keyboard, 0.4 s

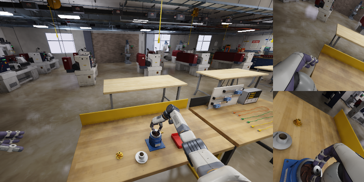R 158 628 648, 0 100 1, -98 0 20, 21, tips 16 28 124, 25 62 125, 7 64 125, -10 43 56, -22 42 51. L -440 330 285, 61 58 53, 72 -14 -68, 96, tips 15 12 123, 21 -106 124, 4 -106 125, -13 -107 122, -28 -104 102. Base. Camera 1643, 0 40 92, 100 0 0

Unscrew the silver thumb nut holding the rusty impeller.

R> w1 e32 z7 thumb 0 -2 0 index 0 5 0 middle 0 3 0 ring 0 0 3 little 0 -1 3
